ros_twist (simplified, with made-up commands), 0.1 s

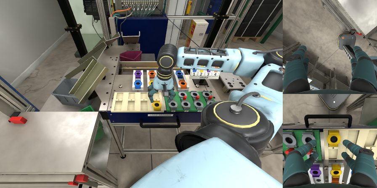R 326 -369 65, 0 -1 -100, 66 75 0, 63, tips 19 -40 131, 19 40 131, -19 40 131, -19 -39 131. L 328 465 448, 0 0 -100, 0 -100 0, 112, tips 19 66 131, 19 -66 131, -19 -66 131, -19 66 131. Base. Head -42 48. Camera 110 -52 506, 50 -45 -74, -67 -74 0

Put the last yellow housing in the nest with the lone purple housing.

right_twist: {linear: {x: -0.002, y: 0.020, z: -0.024}, angular: {x: 0.00, y: 0.00, z: 0.00}}
right_gripper: {position: 0.064}
right_thumb: {thumb_x: 0.000, thumb_y: 0.000, thumb_z: 0.000}
right_index: {index_x: 0.000, index_y: 0.000, index_z: 0.000}
right_middle: {middle_x: 0.000, middle_y: 0.000, middle_z: 0.000}
right_ring: {ring_x: 0.000, ring_y: 0.000, ring_z: 0.000}
left_twist: {linear: {x: 0.000, y: 0.000, z: 0.000}, angular: {x: 0.00, y: 0.00, z: 0.00}}
left_gripper: {position: 0.112}
left_thumb: {thumb_x: 0.000, thumb_y: 0.000, thumb_z: 0.000}
left_index: {index_x: 0.000, index_y: 0.000, index_z: 0.000}
left_middle: {middle_x: 0.000, middle_y: 0.000, middle_z: 0.000}
left_ring: {ring_x: 0.000, ring_y: 0.000, ring_z: 0.000}
cmd_vel: {linear: {x: 0.000, y: 0.000}, angular: {z: 0.00}}
head: {pan: 0.00, tilt: 0.00}
